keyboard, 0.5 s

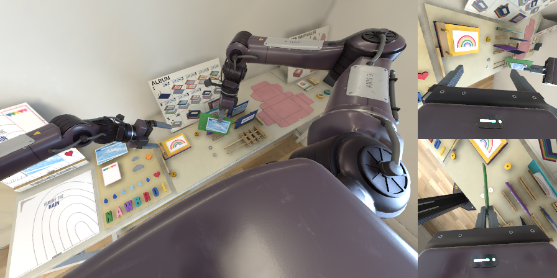R 52 486 408, -20 95 -25, 8 27 96, 5. L -201 503 323, 61 71 35, 61 -71 36, 110. Base. Head -31 58. Camera 700, 0 85 53, 100 0 0

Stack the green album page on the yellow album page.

R> a46 f4 s33 k20 e32 j5 x5 L> d78 w44
